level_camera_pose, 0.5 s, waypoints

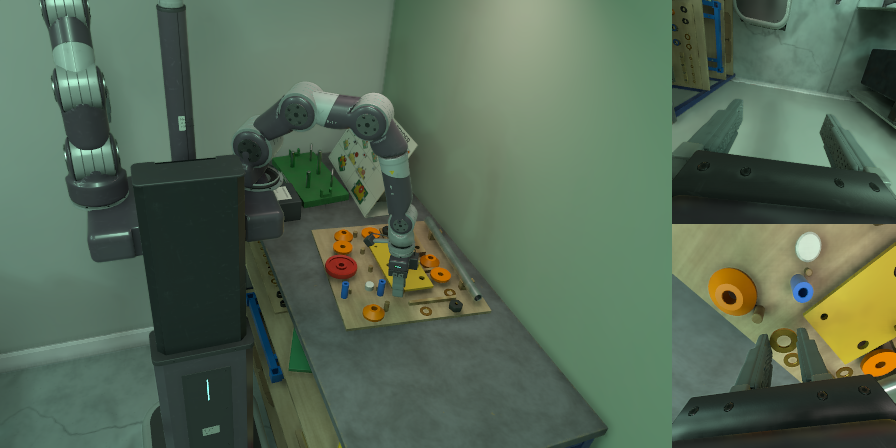R 252 1007 1144, 10 99 -3, 25 0 97, 32. L -623 715 1430, 0 100 0, -95 0 -33, 94. Base. Camera 1082, 5 58 81, 100 -8 0
R563752536510599497525500597032 L344679607500600500405500467094 B500500500

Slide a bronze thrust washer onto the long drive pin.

R548742581510600502477500597000 L344679608500600500405500467094
